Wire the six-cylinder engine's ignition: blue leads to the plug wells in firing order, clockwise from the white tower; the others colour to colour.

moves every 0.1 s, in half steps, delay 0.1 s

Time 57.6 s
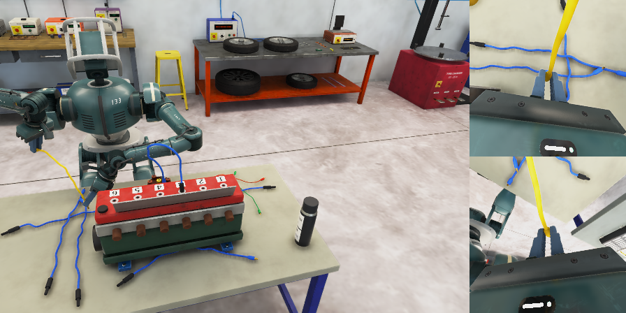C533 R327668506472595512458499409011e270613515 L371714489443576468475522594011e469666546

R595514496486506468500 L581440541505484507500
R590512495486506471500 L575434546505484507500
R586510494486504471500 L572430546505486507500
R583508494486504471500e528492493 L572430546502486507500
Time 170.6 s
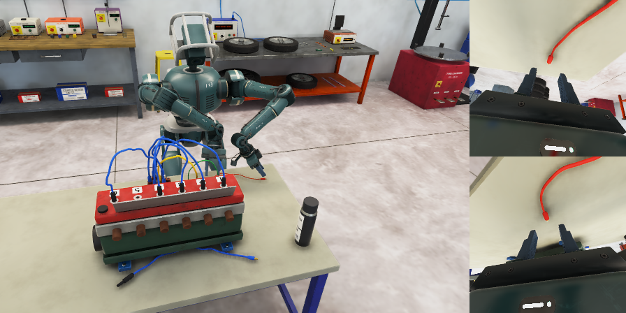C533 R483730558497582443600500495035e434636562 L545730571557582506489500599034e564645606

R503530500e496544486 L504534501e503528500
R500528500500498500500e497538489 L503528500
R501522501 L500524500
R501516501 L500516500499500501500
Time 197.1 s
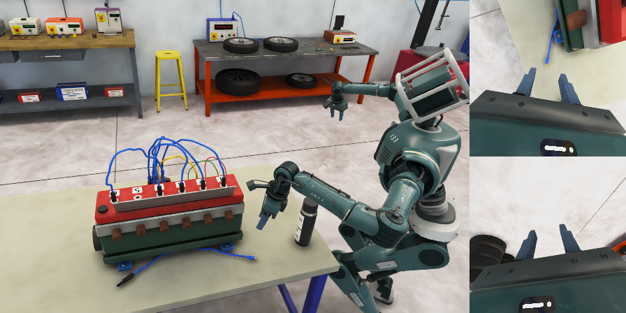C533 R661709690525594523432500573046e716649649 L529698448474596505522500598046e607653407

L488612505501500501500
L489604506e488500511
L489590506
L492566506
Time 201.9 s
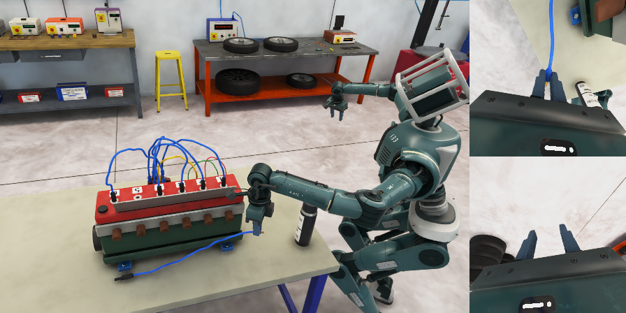C533 R661709690525594523432500573046e716649649 L527686434508600497538500592011e594643420

L509416457494536492500
L511428461497540494500
L509442463497540497500
L510450466497540500500
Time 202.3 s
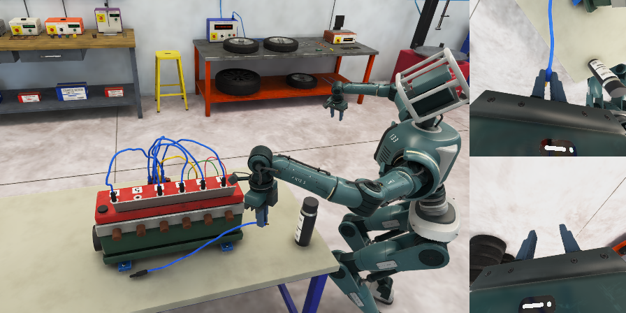C533 R661709690525594523432500573046e716649649 L529671425511599492562499578011e594638422

L510456468500540503500e514482491
L510460471503540503500e518480489
L510466474504540504500e519482488
L511470475504540504500e518488486
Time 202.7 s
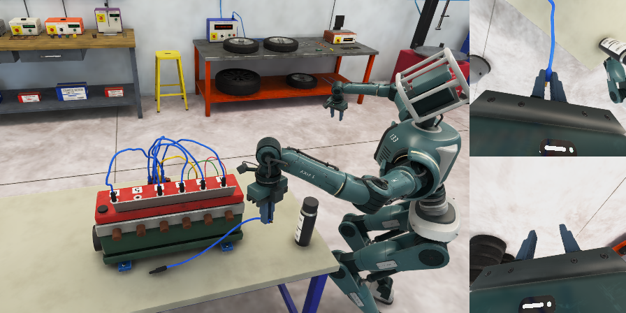C533 R661709690525594523432500573046e716649649 L531662419506599491582500558011e597634420

L511472475504540504500e518490486
L512472478507538504500e516488488
L512472484509538502500e519488490
L514472488510538504500e517486491
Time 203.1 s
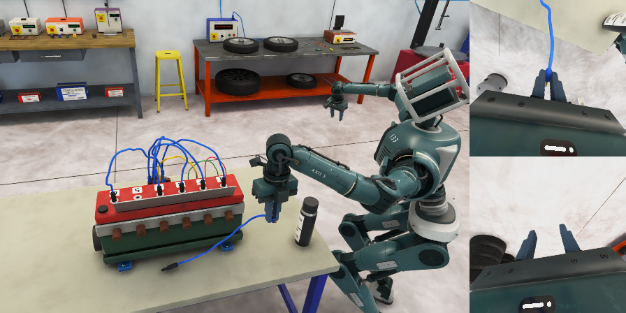C533 R661709690525594523432500573046e716649649 L533657415502600495594500533011e601632417

L514470496510538504500e517482493
L516468506511538502500e517476496
L518466519513534501500e517472499
L520466529516530501500e516470501
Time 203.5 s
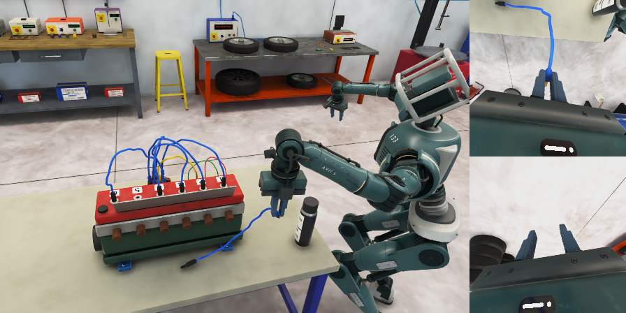C533 R661709690525594523432500573046e716649649 L536650416499600503600500507011e604628416

L519466544517526499500e517470505
L519464563517522499500e513470506
L520462585520514499500e510476507
L521464599521506497500
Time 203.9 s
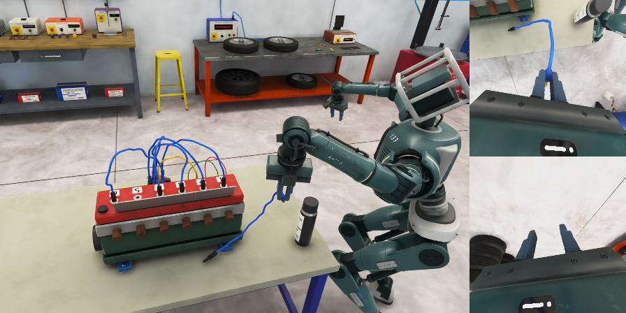C533 R661709690525594523432500573046e716649649 L540643428501599515600500491011e607622417

L519468611521498497500
L516470617520494499500e488510505
L515474618518488500500e480518504
L512476616517486499500e478516510
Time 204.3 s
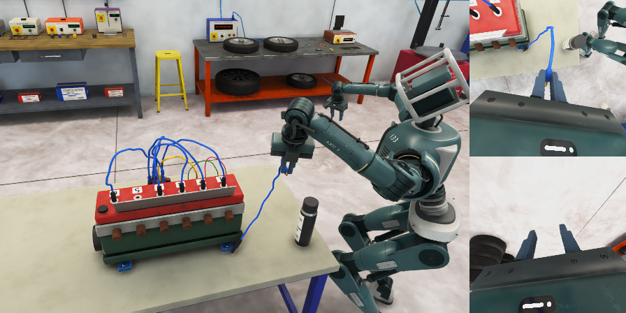C533 R661709690525594523432500573046e716649649 L544636452501596528600501495011e605623418

L512478616517484499500
L513478617518484500500
L517478618518484500500
L522476616516486501500e497480519
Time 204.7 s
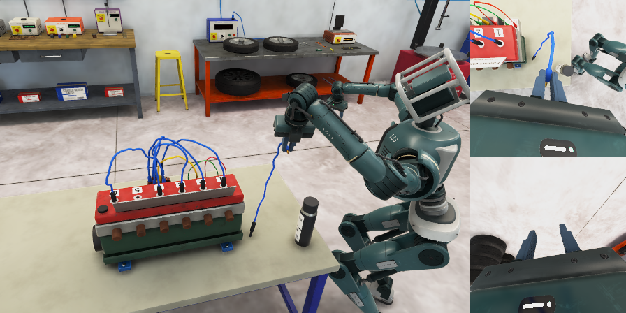C533 R661709690525594523432500573046e716649649 L547632476497592539600500506011e602622421

L523476615516488501500
L527476613516492503500
L535478610514494502500
L544478607514498502500
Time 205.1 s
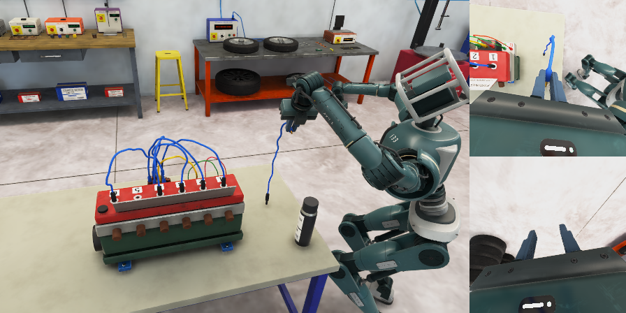C533 R661709690525594523432500573046e716649649 L553627499494588547599500513011e601617426

L553476596513504501500
L561480582510510501500
L574482570506518500500
L585482561503524500500
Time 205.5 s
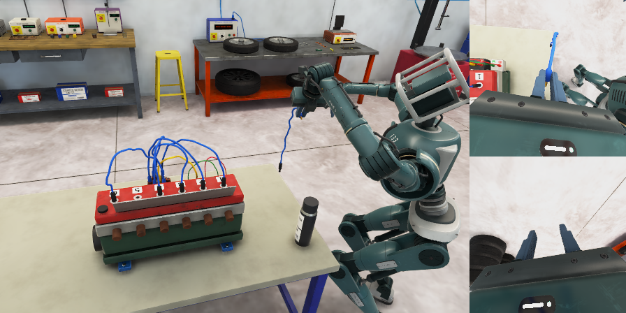C533 R661709690525594523432500573046e716649649 L566623517497585553600500506011e600614431

L588482552503526500500
L583484545503524500500
L571488540503520500500
L558490534503518500500
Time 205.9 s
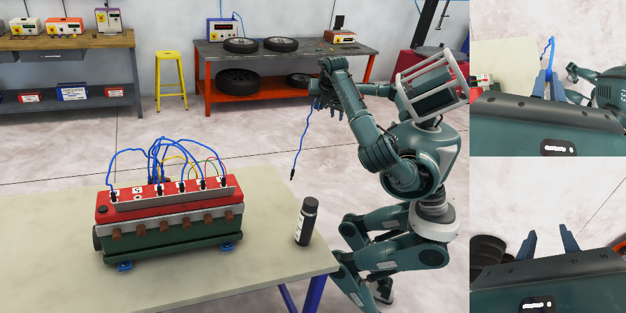C533 R661709690525594523432500573046e716649649 L583619527505584554599501489011e600611435

L542492525501514499500
L531494517501510499500
L518496510
L507498504
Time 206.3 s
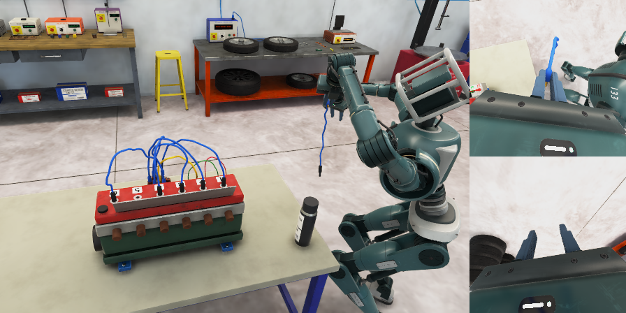C533 R661709690525594523432500573046e716649649 L591618531510583554598500482011e599609437

hold
hold
hold
hold
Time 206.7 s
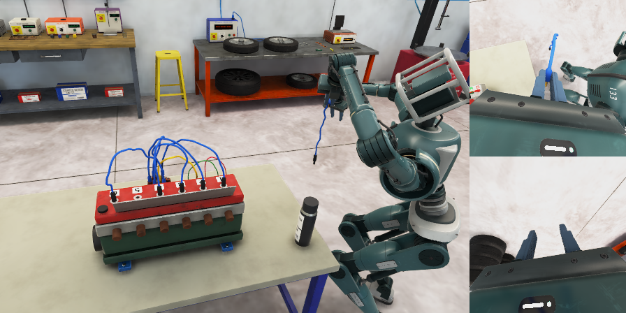C533 R661709690525594523432500573046e716649649 L591618531510583554598500482011e599609437

hold
hold
hold
hold
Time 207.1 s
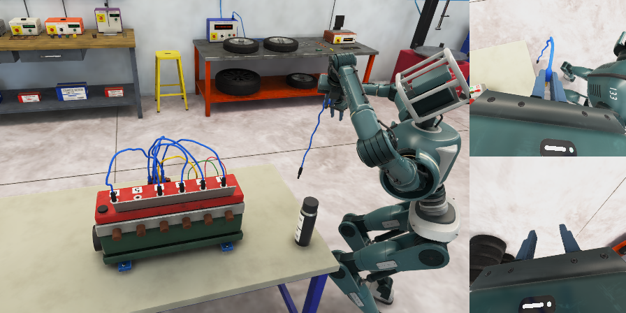C533 R661709690525594523432500573046e716649649 L591618531510583554598500482011e599609437

hold
hold
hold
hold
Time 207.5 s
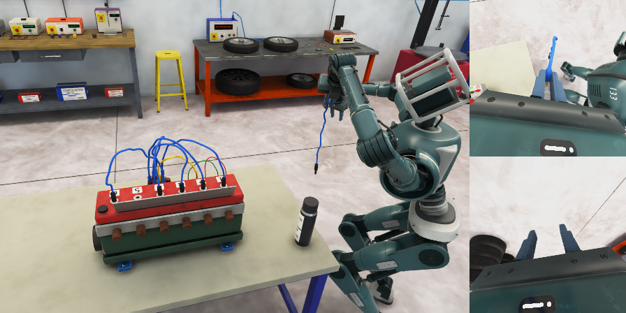C533 R661709690525594523432500573046e716649649 L591618531510583554598500482011e599609437

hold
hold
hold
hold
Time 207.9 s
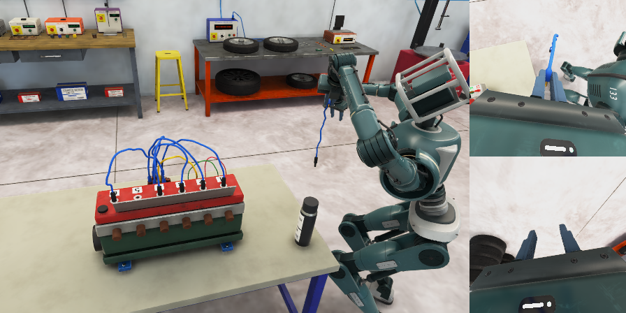C533 R661709690525594523432500573046e716649649 L591618531510583554598500482011e599609437

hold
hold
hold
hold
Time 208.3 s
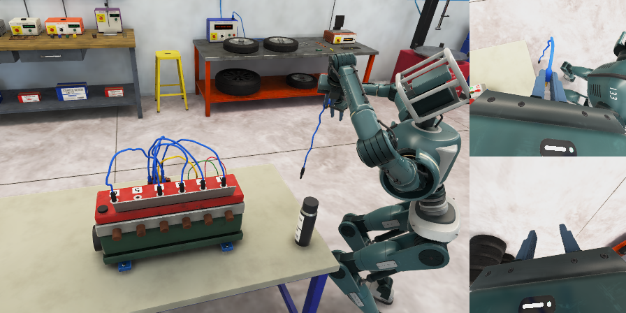C533 R661709690525594523432500573046e716649649 L591618531510583554598500482011e599609437

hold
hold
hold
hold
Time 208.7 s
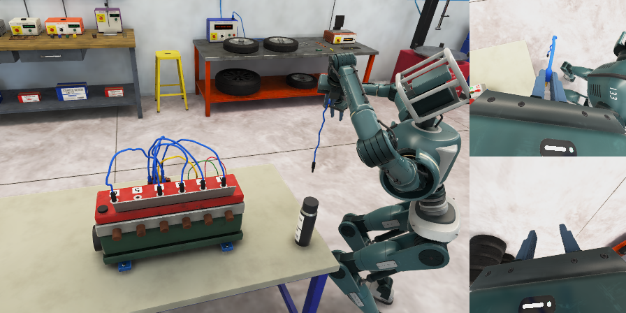C533 R661709690525594523432500573046e716649649 L591618531510583554598500482011e599609437

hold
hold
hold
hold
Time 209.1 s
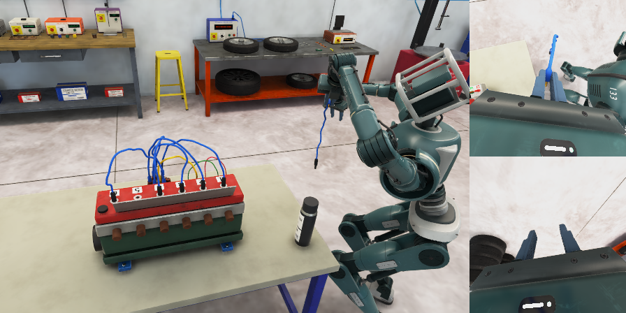C533 R661709690525594523432500573046e716649649 L591618531510583554598500482011e599609437

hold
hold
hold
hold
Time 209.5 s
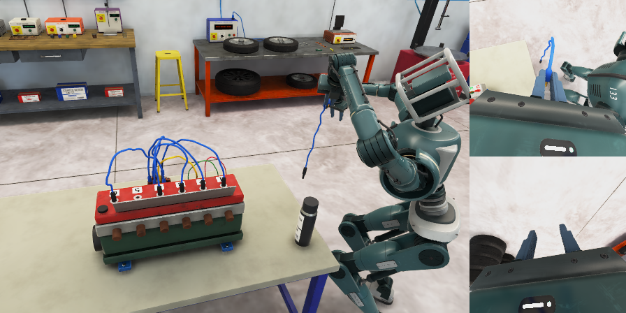C533 R661709690525594523432500573046e716649649 L591618531510583554598500482011e599609437

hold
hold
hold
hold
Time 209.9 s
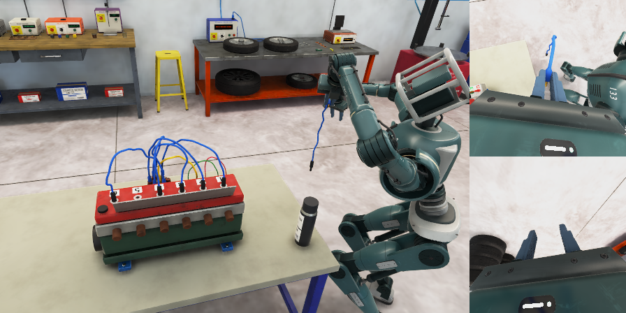C533 R661709690525594523432500573046e716649649 L591618531510583554598500482011e599609437

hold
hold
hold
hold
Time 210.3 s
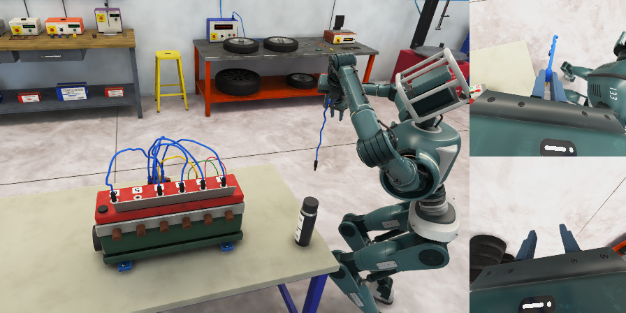C533 R661709690525594523432500573046e716649649 L591618531510583554598500482011e599609437

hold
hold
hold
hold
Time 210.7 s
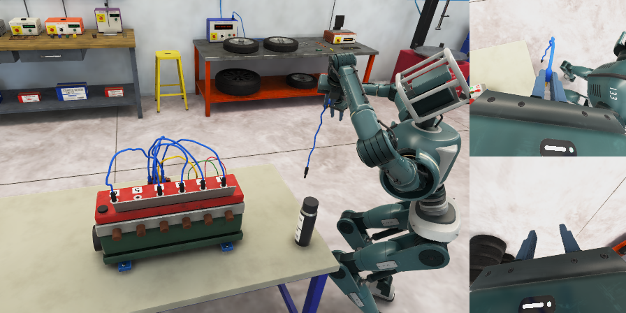C533 R661709690525594523432500573046e716649649 L591618531510583554598500482011e599609437

B502499499
B507497495
B515493489
B525488482
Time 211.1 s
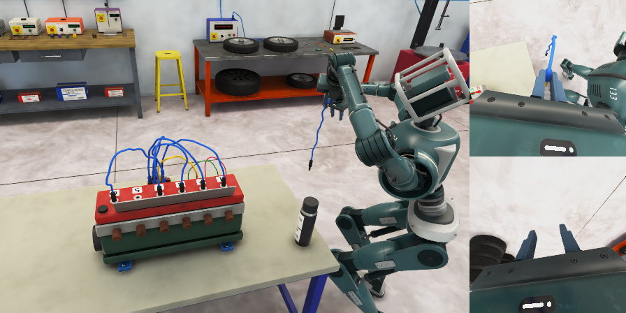C533 R661709692525594523433500574046e716649651 L589618534510583554598500481011e596609441

B534483475
B541478469
B548475464
B554472460
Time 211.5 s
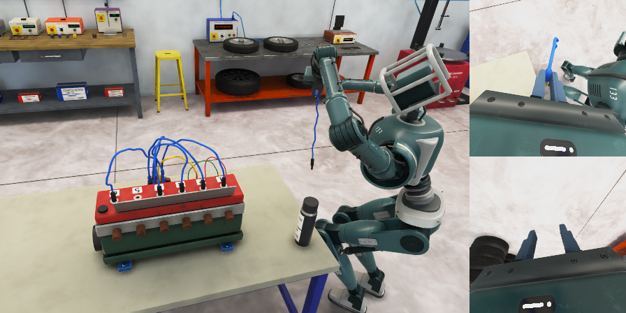C533 R666709709527594521439500579046e717649663 L581618557515583553596500473011e580609464

B558469457
B561467454
B562466453
B563467452
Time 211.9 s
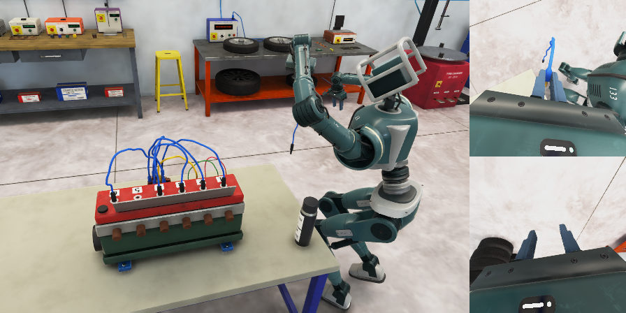C533 R676709734530594517450500587046e721649682 L571618595522583551592500460011e559609502

B562467453
B560468455
B556470458
B551473461
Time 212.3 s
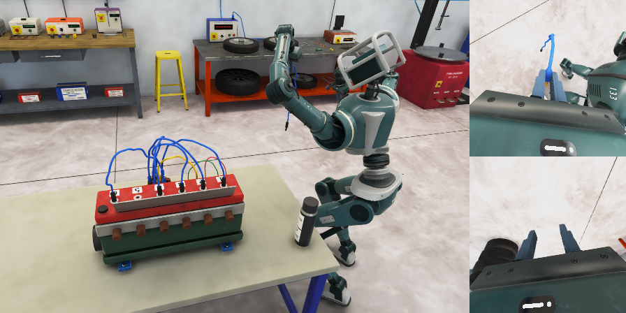C533 R689709758532594513462500592046e726649700 L567618634528584547586500449011e542609543

B546477466
B539480471
B531484477
B522489483
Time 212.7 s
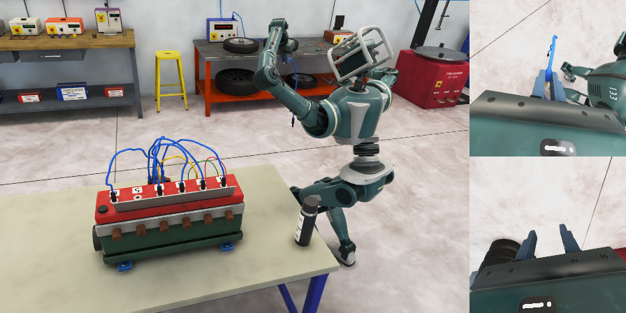C533 R699709773533594510470500595046e732649712 L567618660532584544581500441011e535609571

B512494491
B505497499
B506495511
B515489526
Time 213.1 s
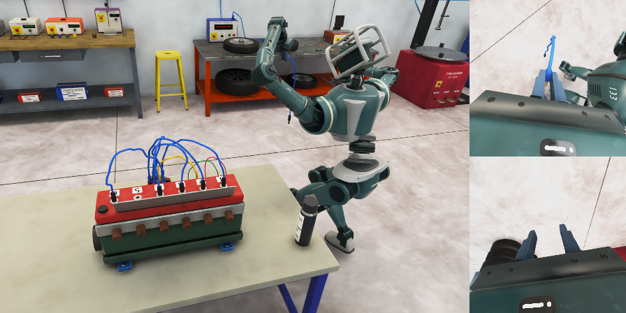C533 R700709776533594510471500596046e732649716 L567618664533583545581500441011e534609577

B525481542
B534475555
L500500503500502500500 B540471565
B544469571
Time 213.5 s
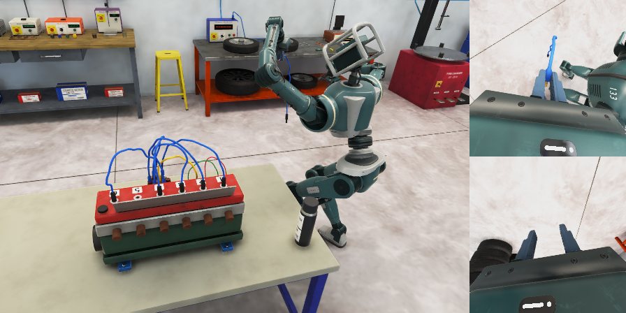C533 R674709798531594515457500590046e714649742 L559618667526583549588500453011e539609576

B546468574
B545468574
B542470570
B537473562
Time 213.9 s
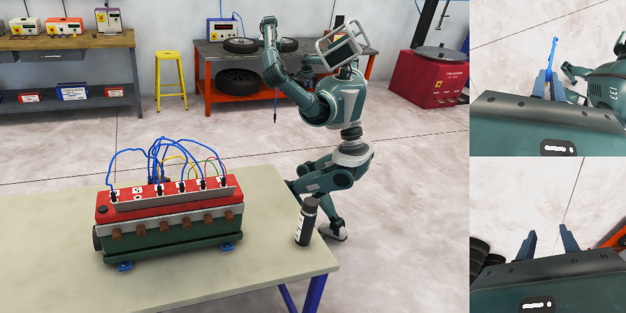C533 R632709822527594521439500579046e683649776 L547618670515583553596500472011e547609576

B531478551
B522484537
B513490522
hold
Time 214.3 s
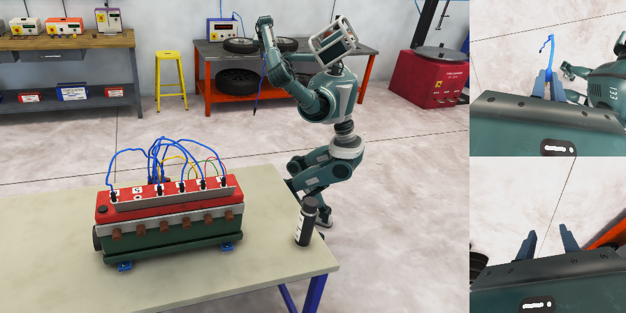C533 R607709831525594524430500572046e663649791 L540618670509583554599500483011e551609577

B501500502
L501500499 B500500501
B502498504
B503497505
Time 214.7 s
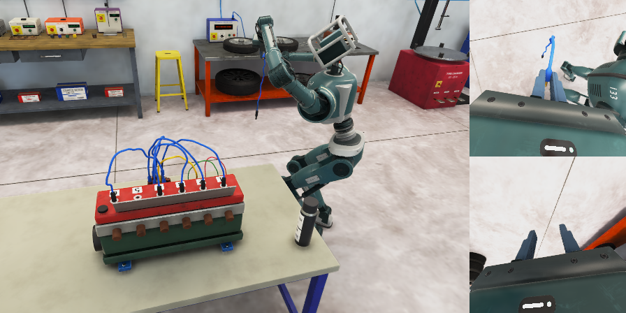C533 R606709831524594524430500571046e662649792 L540618670509583555599500484011e551609577

B504497507
B505496508
B506495510
B507495510
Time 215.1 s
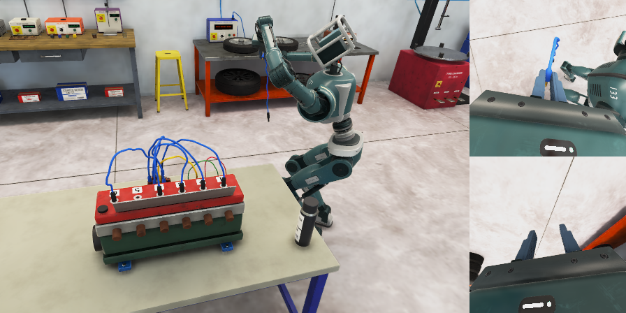C533 R601709832524594525428500570046e658649794 L539618670507583555599500486011e552609577

B507495511
B507494512
B507494514
B508493514
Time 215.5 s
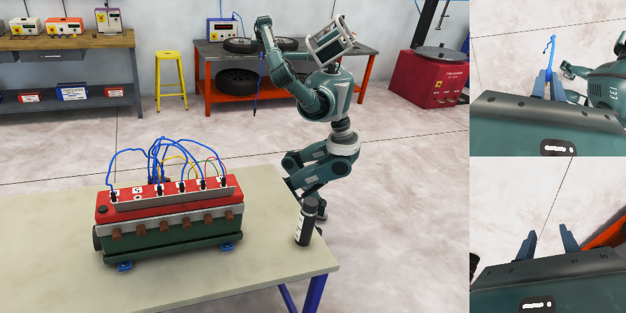C533 R593709834523594525426500567046e652649798 L537618670505583555599500490011e553609578

B509493514
B509493514
B509494515
B508493515
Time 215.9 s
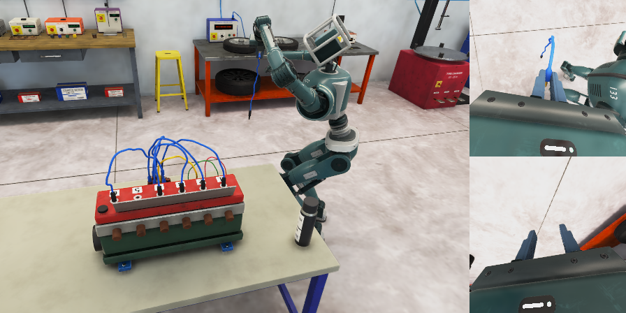C533 R583709836522594526423500564046e644649803 L534618670503583555600500494011e554609578

B508493515
B509493515
B509494515
L499500499 B508494514
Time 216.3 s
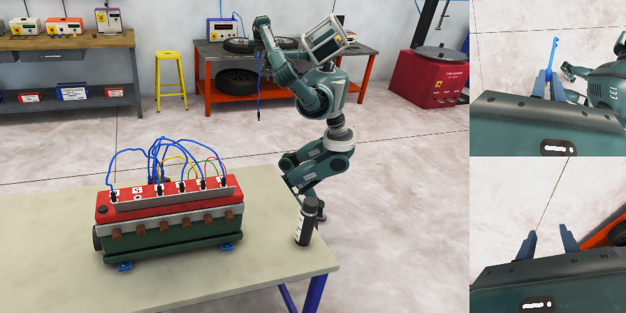C533 R574709838521594527420500560046e635649807 L532618669501583555600500498011e556609579

B508494514
B507494513
B507494512
B506495510
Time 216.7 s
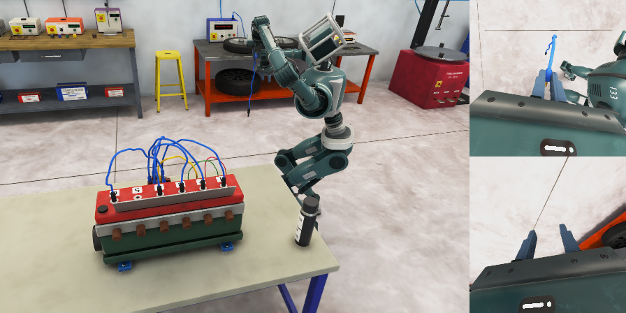C533 R565709839520594528418500557046e628649810 L530618668499583555600500502011e557609579

B506495510
B505496509
B504496508
B503497506
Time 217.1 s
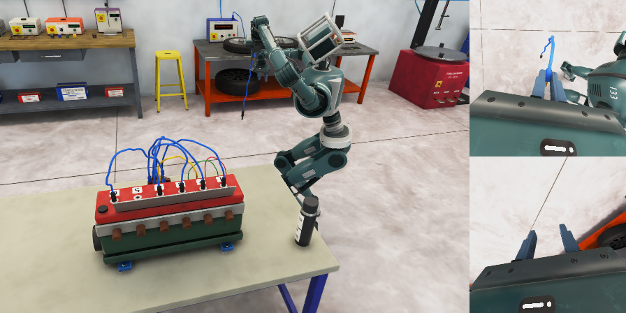C533 R559709839519594529417500555046e623649813 L528618668497583555600500505011e558609580

B503498504
B502499503
hold
hold
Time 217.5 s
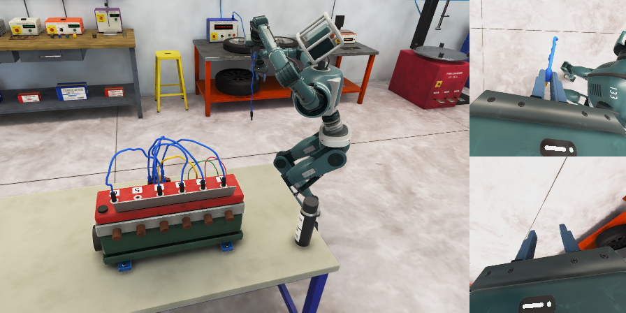C533 R557709840519594529416500554046e621649813 L528618668497583555600500506011e559609580

B501500500
B501499501
hold
B501499502
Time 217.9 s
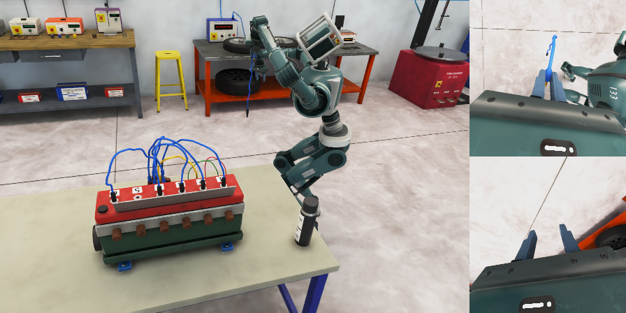C533 R557709840519594529416500554046e620649814 L528618668497583555600500506011e559609580

B502499503
B502499504
B502498504
B502498504
